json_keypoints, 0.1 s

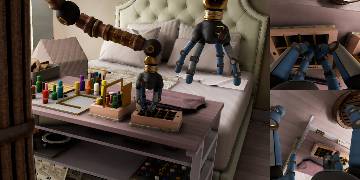R 414 -502 326, 0 0 -100, 0 100 0, 195, tips 0 -110 179, 109 0 179, 0 109 179, -109 0 179. L 573 -155 73, -1 -1 -100, -92 39 1, 2, tips 0 11 177, 10 -2 177, 1 -11 178, -10 1 177. Base. Camera -594 -1002 553, 76 60 -26, 63 -77 6
{"right": {"points": [414.2, -501.9, 445.8, 413.9, -609.4, 325.7, 414.0, -394.0, 326.0], "thumb": [0.0, -109.6, 178.9], "index": [109.4, 0.0, 179.0], "middle": [0.0, 109.4, 179.0], "ring": [-109.4, 0.0, 179.0]}, "left": {"points": [573.9, -154.4, 192.6, 562.5, -151.0, 72.7, 583.0, -159.8, 72.6], "thumb": [0.0, 10.9, 177.1], "index": [10.2, -2.0, 176.5], "middle": [0.6, -11.0, 177.9], "ring": [-10.3, 1.2, 176.5]}, "base": [0.0, 0.0, 0.000]}

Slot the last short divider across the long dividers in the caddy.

{"right": {"points": [414.1, -502.1, 445.9, 413.8, -609.6, 325.7, 413.9, -394.2, 326.0]}, "left": {"points": [574.5, -153.4, 192.6, 563.8, -150.5, 72.7, 582.2, -158.3, 72.5], "thumb": [0.0, 9.9, 177.1], "index": [9.2, -2.0, 176.5], "middle": [0.6, -10.0, 177.9], "ring": [-9.3, 1.2, 176.5]}, "base": [0.0, 0.1, 0.000]}
